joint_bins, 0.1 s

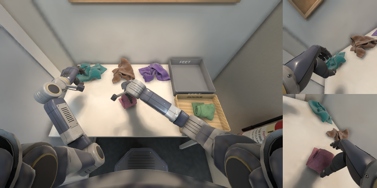R joints 0 32 -57 82 7 -67 32, 484 89 888, 2 1 -100, 89 46 2, 96, tips 15 -12 123, 21 106 124, 4 107 126, -13 107 122, -28 104 102. L joints 6 11 26 108 28 -65 -34, 524 337 1000, 42 0 -91, -91 0 -42, 45, tips 15 -17 124, 21 -76 126, 4 -77 125, -13 -77 122, -28 -79 109. Torso joints 661. Base. Head 0 58. Camera 102 1 1508, 53 0 -85, 0 -100 0

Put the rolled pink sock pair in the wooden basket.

128 127 127 124 129 133 125 255 128 128 128 128 128 128 128 128 128 128 128 128 128 128 128 128 128 128 128 128 128 128 119 128 128 128 128 128 128 128 128 128 128 128 128 128 128 128 128 128 128 128 128 128
